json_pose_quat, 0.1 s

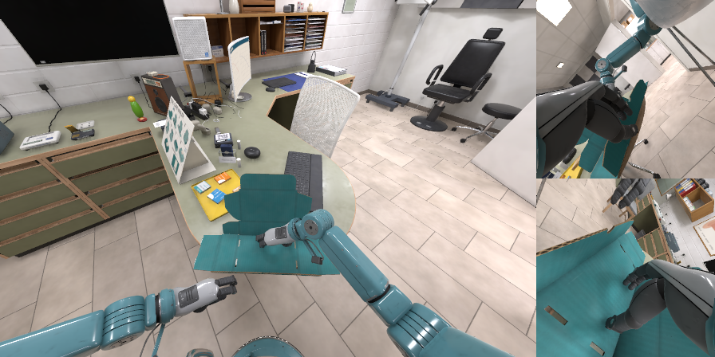R 438 -20 768, 25 2 -97, 0 100 2, 70, tips 15 4 124, 21 89 126, 4 89 125. L 277 114 810, 27 -44 -86, -36 78 -51, 19, tips 15 -30 124, 21 -64 125, 4 -65 125. Base. Camera 145 1 1377, 72 1 -70, 1 -100 0
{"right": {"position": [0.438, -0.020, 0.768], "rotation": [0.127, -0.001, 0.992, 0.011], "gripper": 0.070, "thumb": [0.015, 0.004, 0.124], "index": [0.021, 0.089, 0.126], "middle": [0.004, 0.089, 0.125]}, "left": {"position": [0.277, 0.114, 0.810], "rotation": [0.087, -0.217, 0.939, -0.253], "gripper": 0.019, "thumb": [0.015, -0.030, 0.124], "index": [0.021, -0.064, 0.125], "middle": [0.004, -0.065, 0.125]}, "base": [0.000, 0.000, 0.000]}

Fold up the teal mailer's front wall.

{"right": {"position": [0.436, -0.021, 0.754], "rotation": [0.122, 0.000, 0.992, 0.016], "gripper": 0.056, "thumb": [0.022, 0.019, 0.124], "index": [0.021, 0.084, 0.126], "middle": [0.004, 0.090, 0.125]}, "left": {"position": [0.287, 0.099, 0.801], "rotation": [0.168, -0.114, 0.959, -0.198], "gripper": 0.008, "thumb": [0.016, -0.035, 0.122], "index": [0.021, -0.060, 0.124], "middle": [0.004, -0.063, 0.124]}}
